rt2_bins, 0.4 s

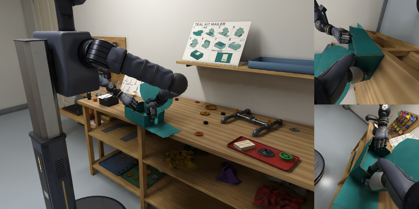R 470 -101 829, 1 5 -100, 18 98 6, 0, tips 17 38 124, 21 52 126, 5 51 125, -13 49 123, -28 49 110. L 537 136 819, 62 -10 -78, 17 99 1, 4, tips 15 -50 123, 21 -68 124, 4 -69 124, -13 -68 121, -28 -72 109. Base. Camera -461 -1004 1381, 70 64 -33, 67 -74 -1

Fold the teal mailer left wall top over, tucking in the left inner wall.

0 128 128 128 128 128 128 221 128 119 129 128 140 129 128 136 128 128 138 128 128 138 129 128 128 128 128 128 128 255 128 128 128 128 128 128 128 128 128 128 128 128 128 128 128 128 128 128
